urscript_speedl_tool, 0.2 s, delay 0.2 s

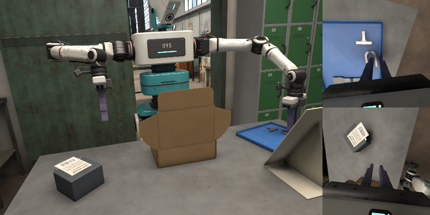R -250 278 846, 6 96 -26, -20 27 94, 22. L 614 431 987, 2 100 1, 83 -2 55, 22. Base. Camera 460, -2 28 96, 100 6 0

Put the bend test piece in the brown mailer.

speedl(in_tool([0.000, 0.000, 0.000, 0.00, 0.00, 0.00]), a=5) # right
rq_move(211) # right
speedl(in_tool([0.000, 0.000, 0.000, 0.03, 0.01, 0.00]), a=5) # left
rq_move(254) # left
set_base([0.000, 0.000, 0.00])
